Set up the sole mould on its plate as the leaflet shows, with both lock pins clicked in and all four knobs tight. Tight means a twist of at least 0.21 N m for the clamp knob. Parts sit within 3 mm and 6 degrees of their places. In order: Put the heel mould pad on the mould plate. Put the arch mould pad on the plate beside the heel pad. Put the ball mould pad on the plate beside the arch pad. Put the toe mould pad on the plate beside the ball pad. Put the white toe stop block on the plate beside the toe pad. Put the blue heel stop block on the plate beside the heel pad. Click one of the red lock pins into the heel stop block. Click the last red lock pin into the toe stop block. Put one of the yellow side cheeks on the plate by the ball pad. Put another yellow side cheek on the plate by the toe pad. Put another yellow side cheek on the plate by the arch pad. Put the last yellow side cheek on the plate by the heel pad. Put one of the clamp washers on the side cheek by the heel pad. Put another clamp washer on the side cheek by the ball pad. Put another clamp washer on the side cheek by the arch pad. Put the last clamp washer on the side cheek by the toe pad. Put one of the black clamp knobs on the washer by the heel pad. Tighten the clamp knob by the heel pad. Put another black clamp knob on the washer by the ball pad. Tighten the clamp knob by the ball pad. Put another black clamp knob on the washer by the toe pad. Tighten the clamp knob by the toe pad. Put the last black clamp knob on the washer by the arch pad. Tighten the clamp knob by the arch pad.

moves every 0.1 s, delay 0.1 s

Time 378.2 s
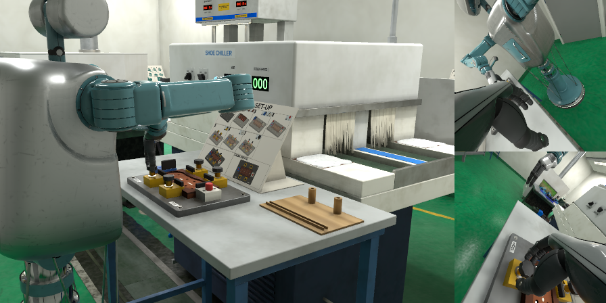C513 R443589580501600499459501591039t515520624i524574626m507574626e509523514 L376572644500600500459500591064t515493624i521413626m504414625e324530617

R501499501500464501500
R501499502500464501500
R499499502500463501500e497532505
R499500500500462500500e492545509
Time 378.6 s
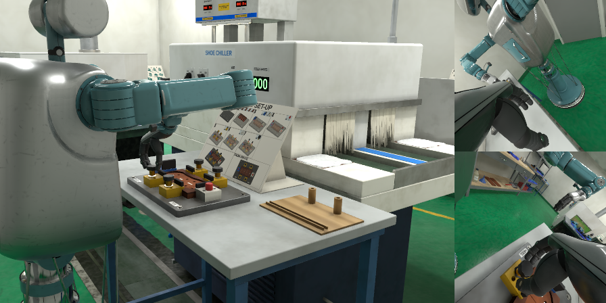C513 R443588581501600500419501558039t515520624i524574626m507574626e508528515 L376572644500600500459500591064t515493624i521413626m504414625e324530617

R500501500500456500500
R501501500500448500500
R499500501500442500500
R499500501501440499500t500501500i500498499m500499499
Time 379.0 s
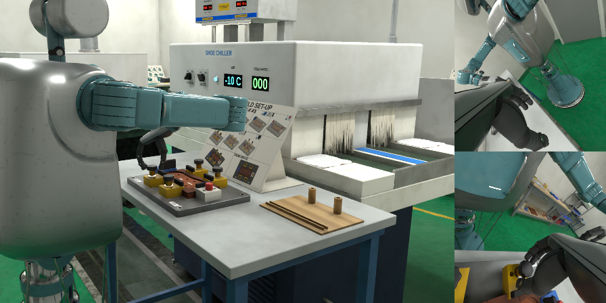C513 R443588580500600500400500494039t515520624i524574626m507574626e498539525 L377572644500600500459500591064t515493624i521413626m504414625e324530617

R499500500501439499500t500505500i500493499m500494499
R499500500500439499500i500494500e448489536
R499500500500452499500t500505500
R500499501500473498500t500504500i500496500m500496500
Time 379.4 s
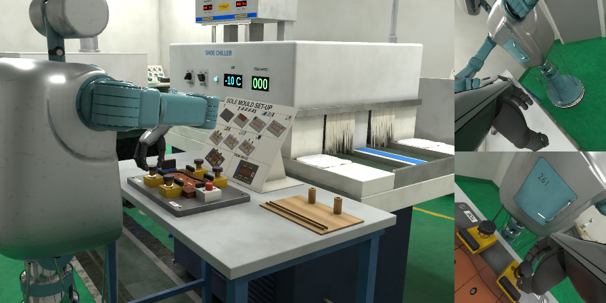C513 R442588581498600500440499420030t515524624i524568625m507569625e479536539 L376572645500600500459500591064t515493624i521413626m504414625e324530617

Rt500499500m500496501
R501500500500502498500t500501500i500499500m500501501
R501501500500520499500t500508498i499496499m500499499
R501501500500542499500t501516496i499493498m499495497e536505479
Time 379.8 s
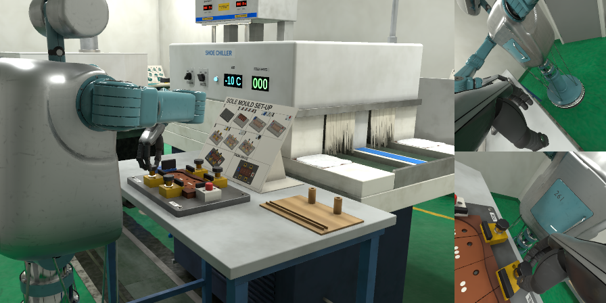C513 R442588581500600500448500415027t515524624i524567626m507567626e479537539 L376572644500600500459500591064t515493624i521413626m504414625e324530617

R502501500500556500500t502519495i498490497m499492497
R501500500500561500500e550505462
R501500500500561500500t504517495i498489497
R501500500501560500500m500493497
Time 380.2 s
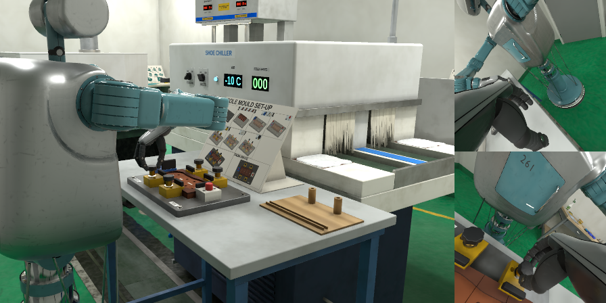C513 R443588581501600500402501478023t514528624i524566625m506566624e499538525 L376572644500600500459500591064t515493624i521413626m504414625e324530617

R501500499501555501500e532485466
R500499499501547501500
R500500499500542501500
R500500499500540501500e508486489
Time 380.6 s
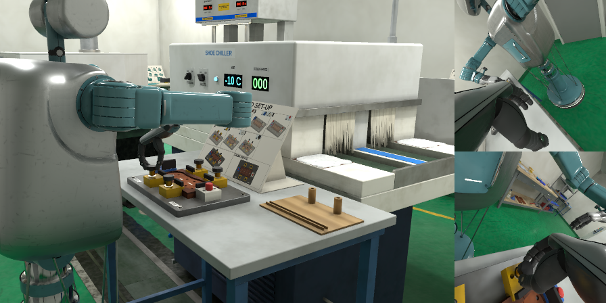C513 R443588581501600500414501551023t514528624i524566625m506566624e509531514 L376572645500600500459500591064t515493624i521413626m504414625e324530617

R500500499500540500500e504497494
R500500499500540500500
R500500499500543500500
R499500499500549499500
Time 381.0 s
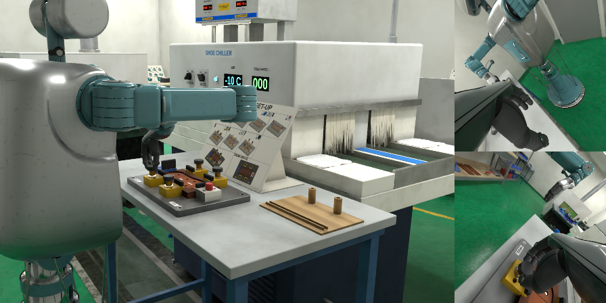C513 R443588580500600499456501590023t514528624i524566625m506566624e509532513 L376572645500600500459500591064t515493624i521413626m504414625e324530617

R499500499501555499500
R499500500501559499500
R499500500500561499500t502511498i499492498m500495499e462512539
R499500500500562499500t500503500i500498500m500499500e456503540
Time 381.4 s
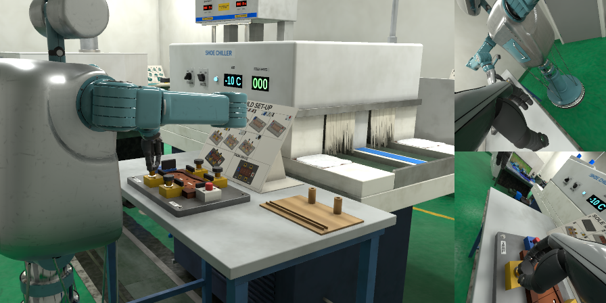C513 R443589580499600499535501594023t515528624i524566625m506566624e498537526 L377572644500600500459500591064t515493624i521413626m504414625e324530617

R499500500500554499500t500499500i500501500m500501500e459494534
R499500500500532498500i500502500m500502500
Rt501498500i500502500m500502500
Rt501498500i500503500m500502500
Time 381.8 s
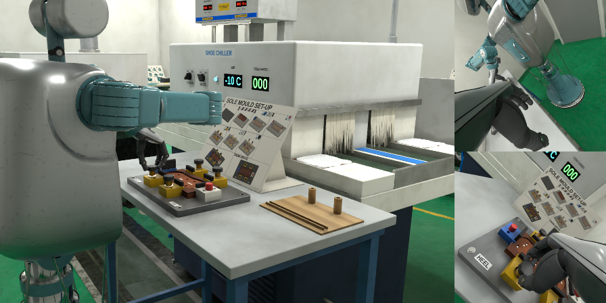C513 R442588580500600500583500556027t514526624i524568626m506568625e487536534 L376572645500600500459500591064t515493624i521413626m504414625e324530617

Rt501495500i499506500m500505500
Rm500504500
Rt500496500i500503500
R500499500500497500500t500498500e502494499
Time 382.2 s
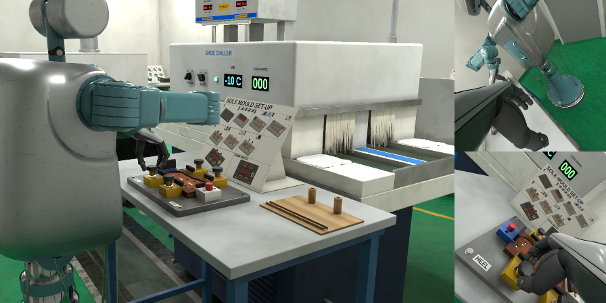C513 R442588580500600500583500556036t515522624i523574626m506573625e487536534 L376572644500600500459500591064t515493624i521413626m504414625e324530617

R501500500500478500500e516478491
R501500500500455500500
R501500499500442501500
R501500499500439501500
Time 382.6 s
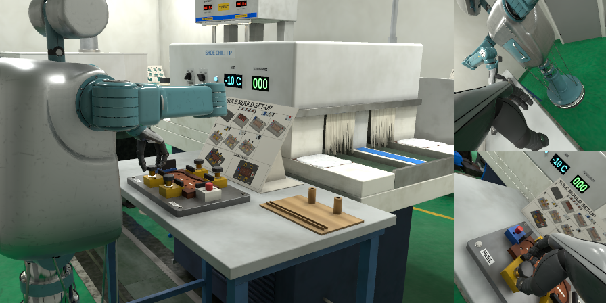C513 R442589580500600499552500586038t515520624i524574626m506573625e498529527 L376572645500600500459500591064t515493624i521413626m504414625e324530617

R501500499500441500500m500501501
R500499500500444500500e524488470
R500499500500450501500m500501500
R501499501500457501500
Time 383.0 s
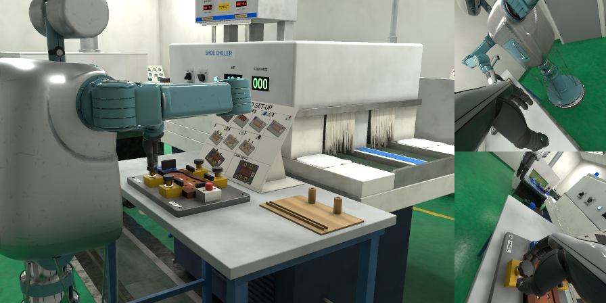C513 R443589580501600499471501596038t515520624i524574626m506574626e508525515 L376572644500600500459500591064t515493624i521413626m504414625e324530617

R501500501500462501500
R500499501501464501500
R501500501501464501500
R500500501500463501500e496529506
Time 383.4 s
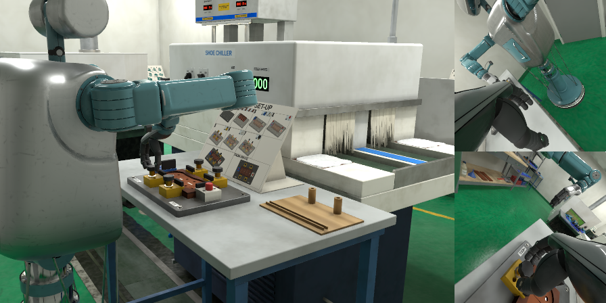C513 R443588580501600500425501566038t515520624i524574626m506574625e509525514 L376572644500600500459500591064t515493624i521413626m504414625e324530617

R499500501500462500500e490540511
R500500500500455500500
R500501500500447500500
R499500501500441500500
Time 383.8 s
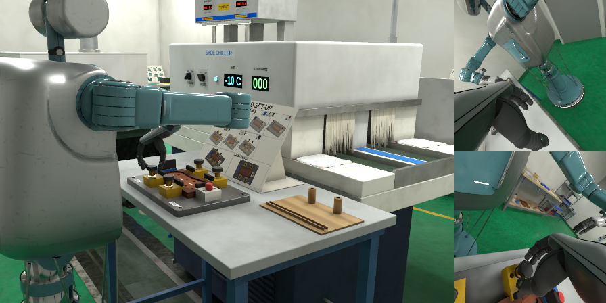C513 R443588580500600500401500511038t515520624i524574626m506574625e501538522 L377572644500600500459500591064t515493624i521413626m504414625e324530617

R499500501500439499500t501501500i500497499m500499500
R499500500500439499500t501504500i500494499m500493500e450492539
R499500500500440499500i500495500m500490500
R500500501500456499500t500504500i500496500m500495500
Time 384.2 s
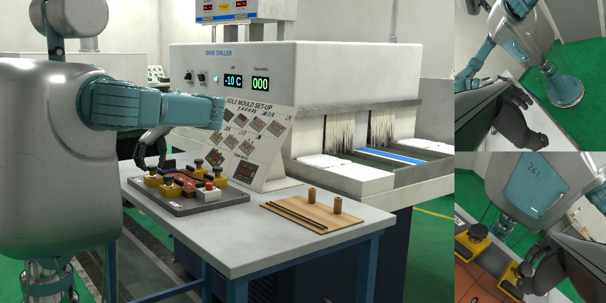C513 R442588580498600500428499431033t515522624i524570625m506571625e481537537 L376572645499600500459500591064t515493624i521413626m504414625e324530617

R501500500500478498500t500503500i500497500m500496500
R502500500501494498500t500499500i499500500m501500500
R501500500501504499500t500505499i499498500m500496499
R501500501500524499500t501512497i499495499m500494498e520501490
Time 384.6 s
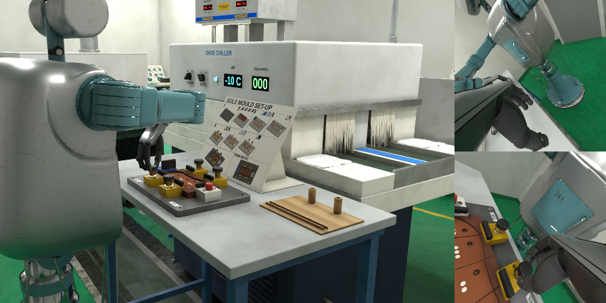C513 R442588581499600500451500413028t515524624i524568625m507566625e477536539 L376572644500600500459500591064t515493624i521413626m504414625e324530617

R501501500500546499500t501508498i500496499m500495498
R502501500500558499500t501507498e549507467
R502500499500562500500t501509498i499495499m500494498
R501500500500561500500t502511498m499493498e546500457
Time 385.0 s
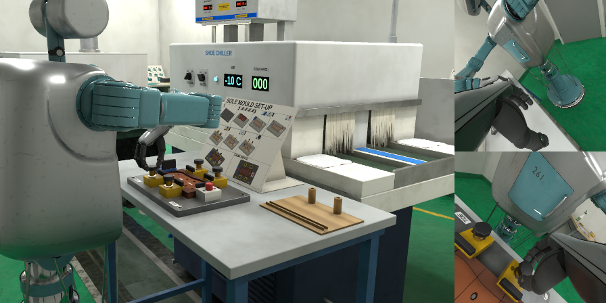C513 R443589581501600500408501461025t514526623i524567625m507566625e495538528 L377572644500600500459500591064t515493624i521413626m504414625e324530617

R501500500500560501500t502513497i499493498m499492497
R501500499501554501500t503515496i499492498m499491497e530481468
R501500499501546501500
R501500499500541501500
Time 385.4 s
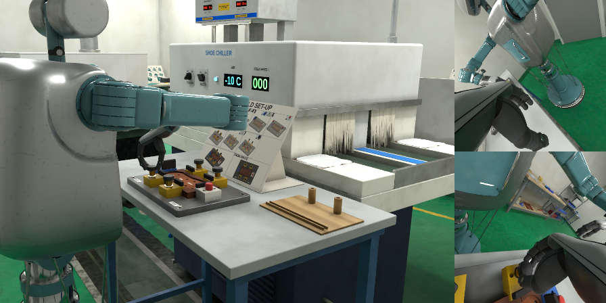C513 R443589581501600500408501540024t515527623i524566625m506566625e508532515 L376572644500600500459500591064t515493624i521413626m504414625e324530617

R500500499500540501500t502515496e508488489
R500500498500540500500e504499494
R500500498500540500500
R500501499500543500500
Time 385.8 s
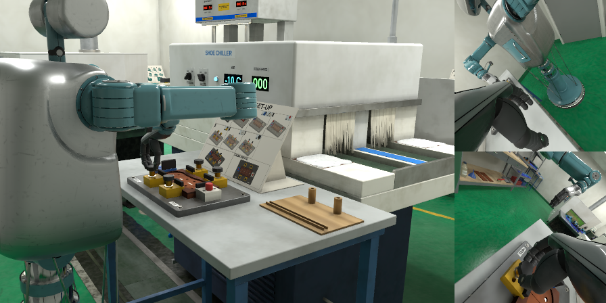C513 R443589580501600499445501584023t515528623i524567625m506566625e510530513 L376572645500600500459500591064t515493624i521413626m504414625e324530617

R499500499501548500500
R499500499501553500500
R499500500500557500500e471511533
R499500500500560500500t502509498i499494499m500494498
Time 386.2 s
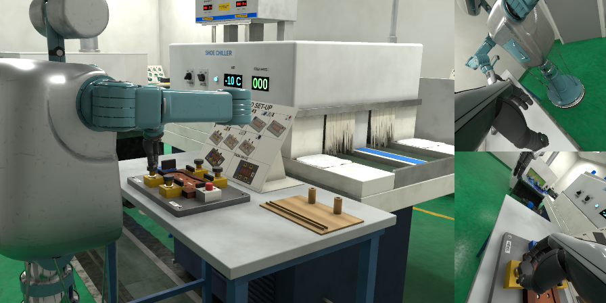C513 R443589580500600499513501599023t515528623i524567625m506566625e502535522 L377572645500600500459500591064t515493624i521413626m504414625e324530617

R499501500500562499500t500502500i500499500m500499500e457504539
R499500500500555499500t500499500i500501500m500501500e460494534
R499500499500532499500i500502500m500502500
R499500499500511499500t500499500i500502500m500502500
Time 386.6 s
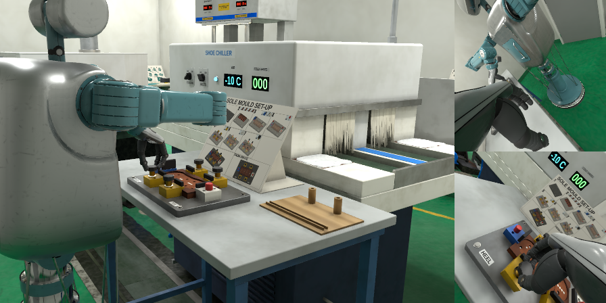C513 R442588580499600500580501560026t514526624i524568625m506567625e488535534 L376572645500600500459500591064t515493624i521413626m504414625e324530617

Rt501498500i500503500m500502500
R500500500t500495500i500505500m500506500
hold
Rm500504500
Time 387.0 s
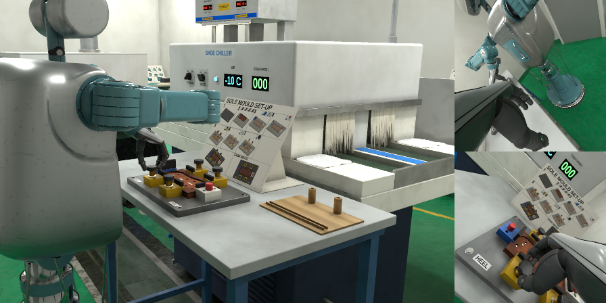C513 R442589580500600499583501556033t515523624i524572625m506572625e487535534 L376572644500600500459500591064t515493624i521413626m504414625e324530617

R501500500500497500500t501498501e501493500
R501500500500478500500e515483491
R500500500500455500500
R501500500500442500500e541484466
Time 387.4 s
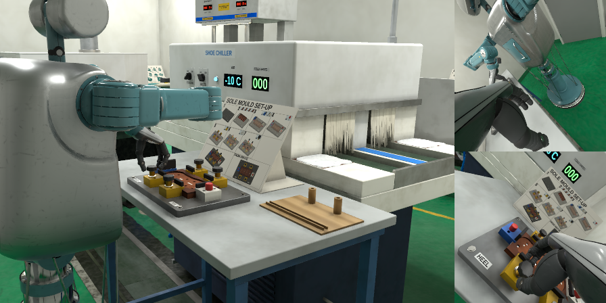C513 R442589580500600499569500573038t515520625i524574625m506574625e493530530 L376572645500600500459500591064t515493624i521413626m504414625e324530617

R501500499500439501500
R500499499500441501500e533488463
R500499500500444501500
R500499500501450501500
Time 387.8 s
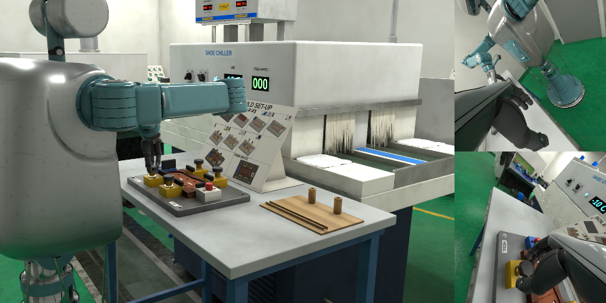C513 R443589580501600499490501599038t515520625i524574625m506574625e507525517 L377572644500600500459500591064t515493624i521413626m504414625e324530617

R501499501501457501500
R501499501500462501500
R501499502500464501500
R500500502501464501500
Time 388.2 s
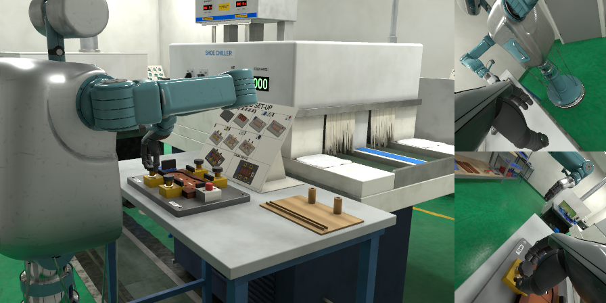C513 R443589580501600499434501575038t515520625i524574625m506574625e509522514 L376572644500600500459500591064t515493624i521413626m504414625e324530617

R499500501501463501500e497535505
R499500500500462500500e491545510
R500501500500455500500
R500500500500447500500
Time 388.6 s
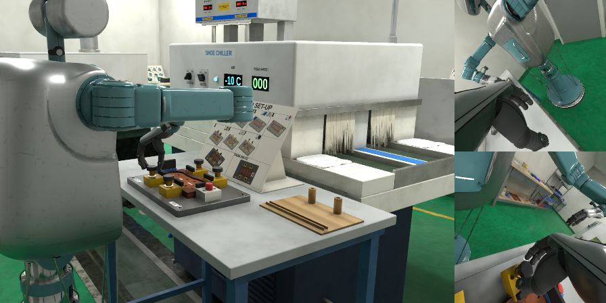C513 R443589580500600500405500530038t515520625i524574625m506574625e505537519 L377572644500600500459500591064t515493624i521413626m504414625e324530617

R500500501500442499500
R500500501500439499500t500503500i500498500m500498500
R499500500500438499500t500506500i500495500m500495500e449492540
R499500500500440499500t500506500m500495500
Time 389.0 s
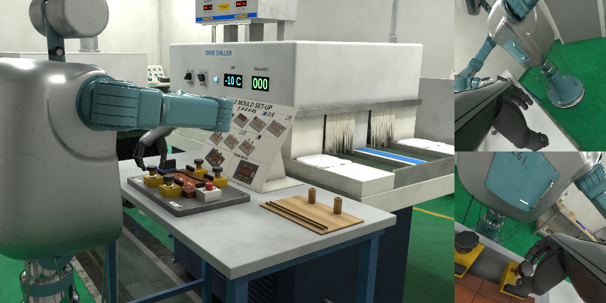C513 R443589581499600500415499448036t515521625i524573625m506573625e487538534 L376572645499600500459500591064t515493624i521413626m504414625e324530617

R500500501500457498500t500506500i500495500m500495500
R500500501500478498500t500502500i500495500m500495500
Rt499503499i500499500m500499500
R501500500501504499500t500509498i499497499m500497499
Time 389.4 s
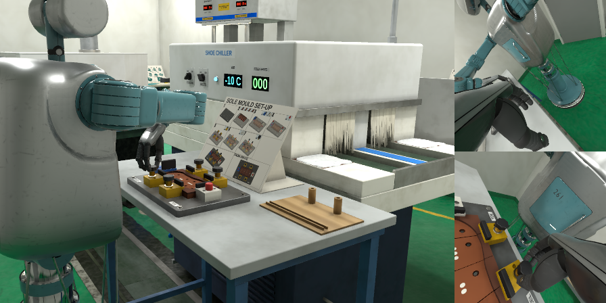C513 R442588581499600500452499412027t516525625i524567626m506567626e476536540 L376572645500600500459500591064t515493624i521413626m504414625e324530617

R501501500501524499500t500517495i499494498m500495497e522501489
R501501500500546499500t501520494i499492498m500492497
R501500500500558499500i499492498
R500500499500561500500t502519495i499491498m500491497e550505461
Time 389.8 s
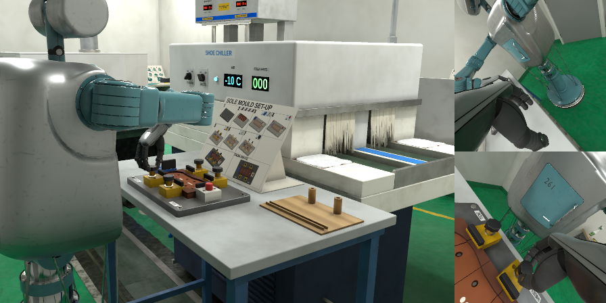C513 R443589581501600500419501442023t515528624i524567625m506567625e490538532 L376572645500600500459500591064t515493624i521413626m504414625e324530617

R500500499500561501500
R501500500500559501500e538493461
R500500500500553501500t503519494e528482469
R500500500501545501500
